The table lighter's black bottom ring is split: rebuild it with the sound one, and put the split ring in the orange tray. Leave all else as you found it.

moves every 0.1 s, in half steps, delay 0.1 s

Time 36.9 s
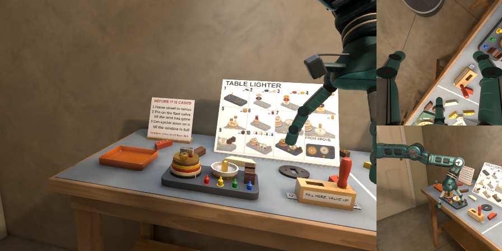C514 R566529339500600500522500598148t500416653i573542653m427542653e518451320

hold
R500494500
R500480500e500480500
R500462500e500462500
R500450500e500448500
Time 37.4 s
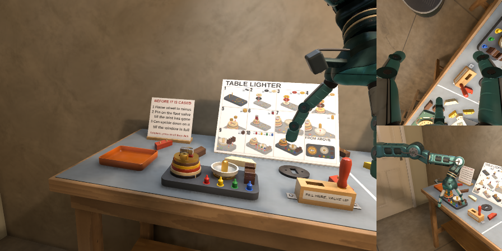C514 R566526339500600500522500598148t500416653i573542653m427542653e518449320

R498448498e500448500
R498446500e500450500
R498450500e500452500
R500462500e500460500
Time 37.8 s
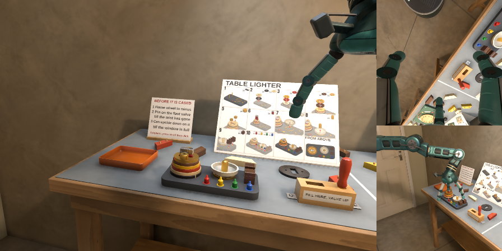C514 R566515339500600500522500598148t500416653i573542653m427542653e518439320

R500478500e498478500
hold
hold
hold
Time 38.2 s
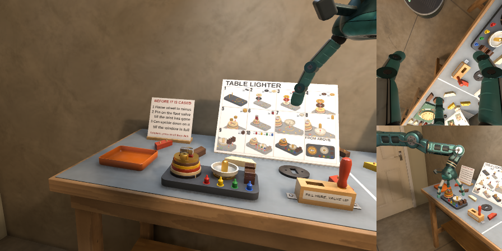C514 R566511339500600500522500598148t500416653i573542653m427542653e518434320

hold
hold
B504500506
B513500520
B526501539
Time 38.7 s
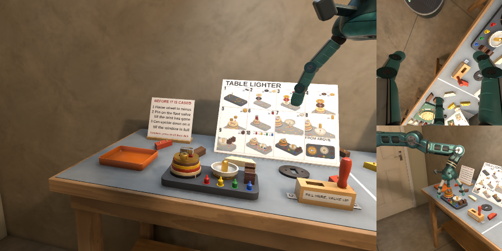C514 R566511340500600500521500598148t500416653i573542653m427542653e518434321

R498504512 B536502555
B542502563
B542502562
B537502555
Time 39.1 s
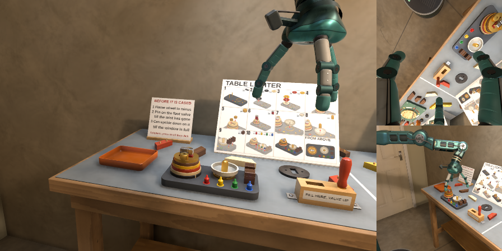C514 R552511374500600500506500600148t500416653i573542653m427542653e506434350

R497496491 B527501542
B515501522
R504494484
hold
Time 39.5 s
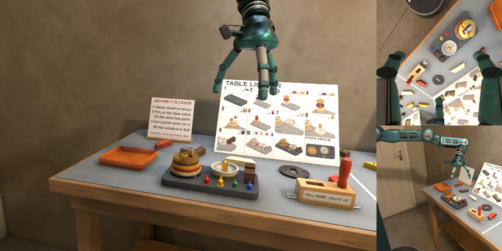C514 R540511394500600499495501600148t500416653i573542653m427542653e499434363

hold
hold
hold
hold
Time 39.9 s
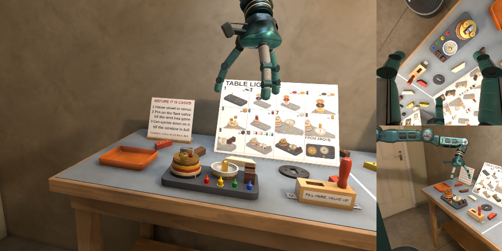C514 R541511392500600500496500600148t500416653i573542653m427542653e500434362

R498498500
hold
hold
hold
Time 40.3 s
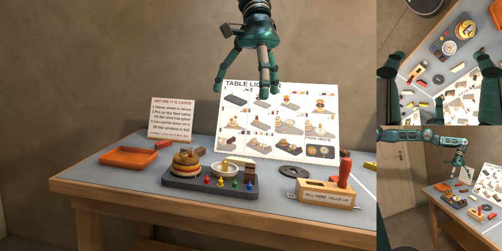C514 R541511393500600500496500600148t500416653i573542653m427542653e500433362

hold
R497504506500496500500
R492512513502490500500
R487524522504484501500
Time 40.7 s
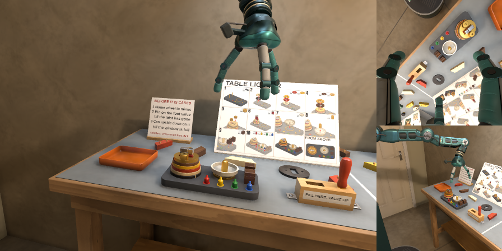C514 R541512393500600500494500600148t500416653i573542653m427542653e499434362

R479534531506476503500
R472544540506466503500e471564506
R463550547506460501500e463574507
R454558548506454501500e455580501
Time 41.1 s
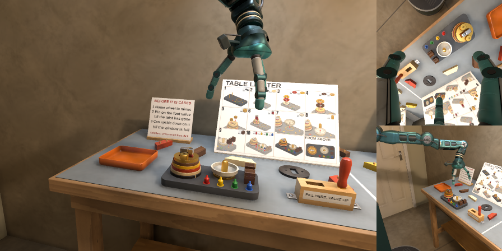C514 R536519400498600503475496597148t500416653i573542653m427542653e494446364

R447560545506448501500
R440562537506444501500
R435558531504444499500
R432556520502444498500
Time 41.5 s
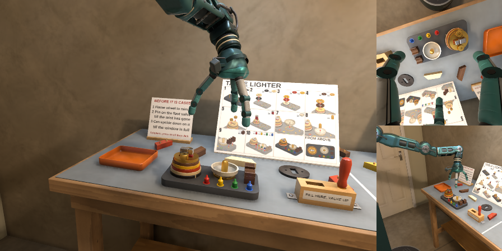C514 R525531409495600506442493581148t500416653i573542653m427542653e483464363

R434550510501444496500
R435546502499446496500
R438538495499450496500
R447530488497454495500
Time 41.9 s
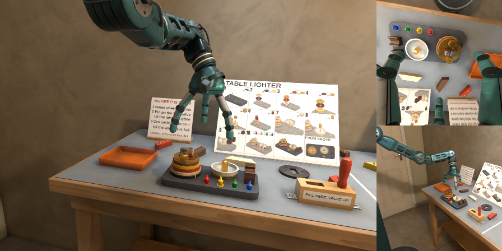C514 R511541410496600503415495552148t500416653i573542653m427542653e471480356

R456524485497460493500
R464518486497468493500
R473512488499476496500
R483508491498486498500
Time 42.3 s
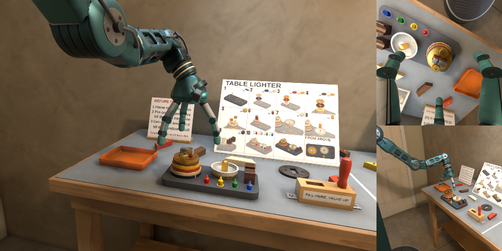C514 R503545408500600500404499528148t500416653i573542653m427542653e464489349

R491504495500492500500
R496500499500498500500
R500500500
hold
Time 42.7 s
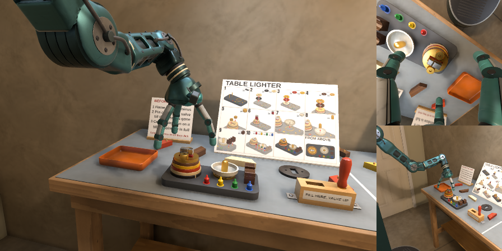C514 R501546407500600500403500523148t500416653i573542653m427542653e463491348

hold
R500502498t500505500i495497500m505497500
R501506496t500511500i491495500m509495500
R501510494t500511500i490494500m510494500
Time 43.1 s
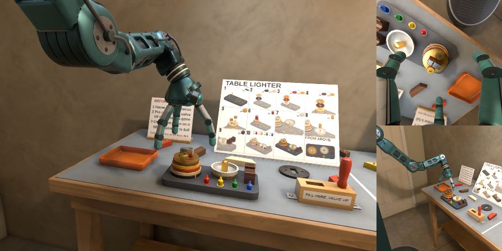C514 R501546406500600500403500524144t500419653i570540653m430540653e463491348

R501510494t500509500i491495500m509495500
R501510496t500506500i491495500m509495500
R501510496500502500500t500505500i491495500m509495500
R500510498t500505500i491495500m509495500
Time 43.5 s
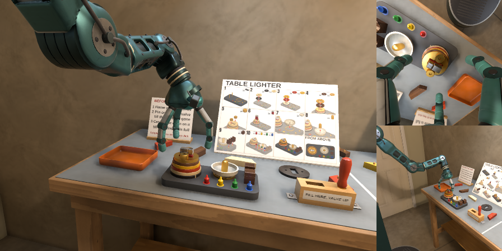C514 R501549405500600500403500524118t500431653i558533653m442533653e463491347

R500510498t500507500i491495500m509495500
R500510500t500508500i490494500m510494500
R500510498t500508500i490494500m510494500
R500510500t500508500i490494500m510494500
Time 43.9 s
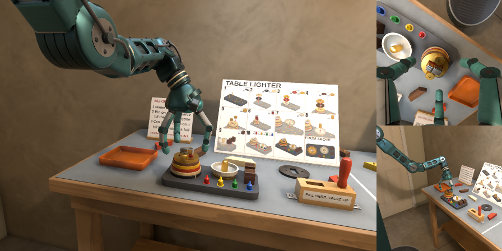C514 R501551405500600500403500524092t500441653i545526653m455526653e463492347

R500510500t500508500i496498500m504498500
R500510500t500508500i496498500m504498500
R500510500t500509500
R500512500t500503500i493496499m507496499
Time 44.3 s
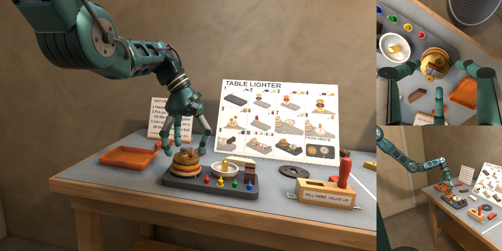C514 R502553405500600500403500524076t500451653i539522653m461522653e463491347

R500510500t500517496i476486492m524486492
Rt500504500i500500499m500500499
Ri507504501m493504501
hold
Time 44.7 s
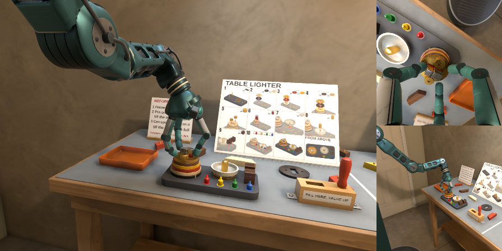C514 R502554405500600500403500524054t500460652i528516650m472516650e463491347

Rt500498500
Rt500503500i498499501m502499501
Rt500506500
Ri496498500m504498500
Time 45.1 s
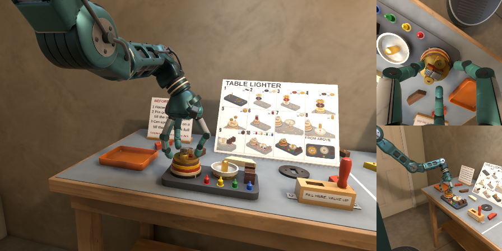C514 R502554405500600500403500524064t500460653i535520653m465520653e463491347

Rt500506500i495497500m505497500
Rt500506500i495497500m505497500
Rt500503500i495497500m505497500
Rt500499500i495497500m505497500
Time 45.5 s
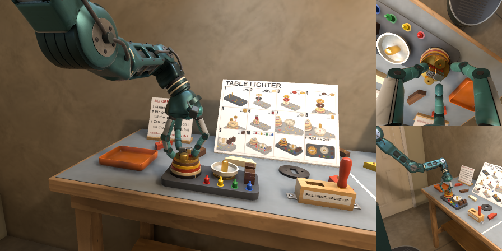C514 R502554405500600500403500524052t500466653i530517653m470517653e463491347

Ri495497500m505497500
Ri495497500m505497500
Ri495497500m505497500
Ri495497500m505497500
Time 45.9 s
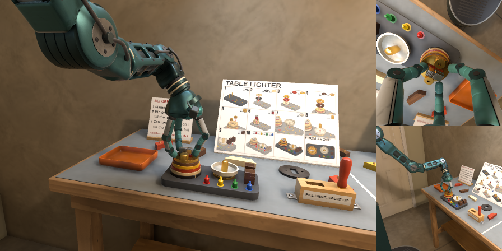C514 R502554405500600500403500524045t500464653i524514653m476514653e463491347

Ri495497500m505497500
Ri495497500m505497500
Ri495497500m505497500
Ri495497500m505497500
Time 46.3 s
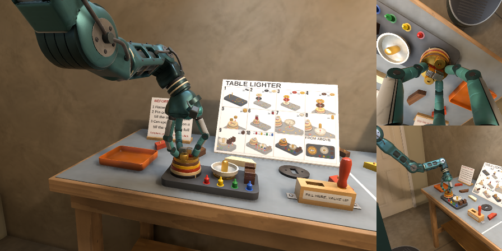C514 R502554405500600500403500524036t500464653i518511653m482511653e463491347

Ri495497500m505497500
Ri495497500m505497500
Ri495497500m503498500
Rt500505499i496498498m504497498
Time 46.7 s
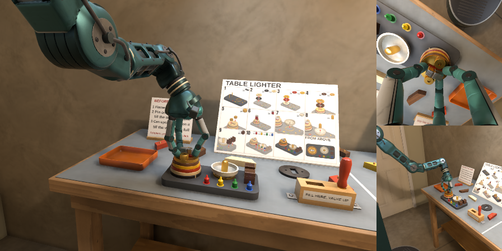C514 R502554405500600500403500524030t500464653i514508654m485509654e463491347

Rt500509497i491495494m509494494
Rt500513496i487492491m514491491
hold
R498496500m514492492
R498480500i487492492
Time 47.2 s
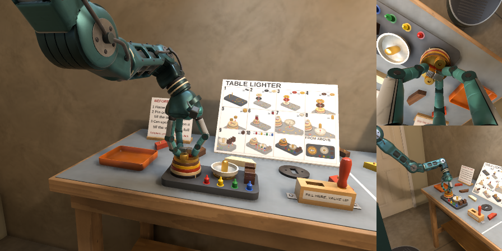C514 R502554405500600500403500524027t500467652i513508652m486508652e463491347

R498460500
R500444502
R496436501
R480428501500496500500
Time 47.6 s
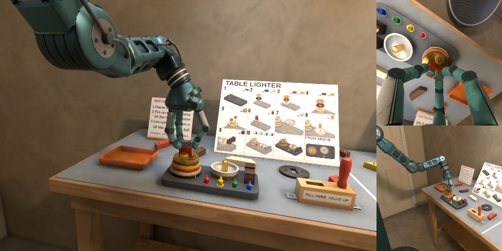C514 R502546405500600500403500524026t500467652i513508652m486508652e463492347

R457430502500490500500
R425462503500482500500
R398498503498474502500
R384522503498472502500
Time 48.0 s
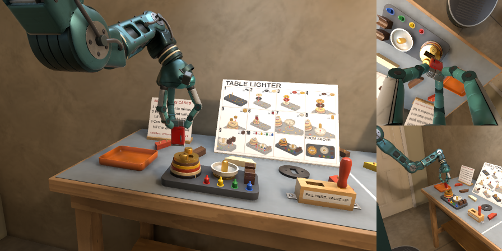C514 R491536406500600501401500516026t500468652i513508652m486508652e456494345

R384528505500472500500
R386532505500472500500
R386532505500472502500
R386532505500472502500
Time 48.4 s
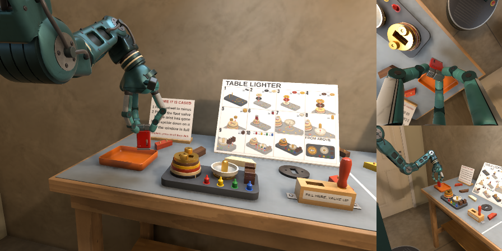C514 R467542407501600500400501495026t500468652i513508652m486508652e446498341

R384532505500472502500t500508498i486493493m515492492
R386534505500472500500i486494493m515492492
R388536505502474500500i486494493m515492492
R400544503502476502500i486494492m515493491
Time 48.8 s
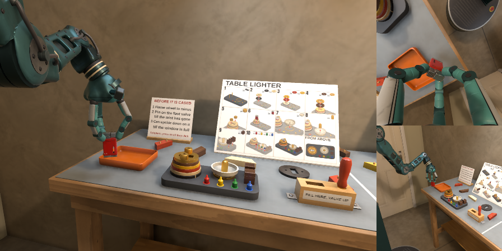C514 R444548408501600500403501476026t500468652i513508652m486508652e437499339

R417550504500480502500i486494492m515493491
R451548503500488502500i486494492m515493491
R482538501i486494492m514493492
R498522498i486494493m514493493
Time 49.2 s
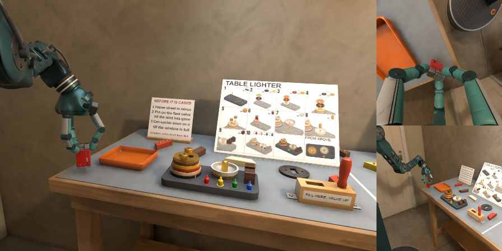C514 R429558408500600500407500465026t500468652i513508652m486508652e432498339

R500508498500500500500i486494493m515493492
R500500500i486494493m515493492
Ri486494493m515493492
Rt500506498i489496495m512495494
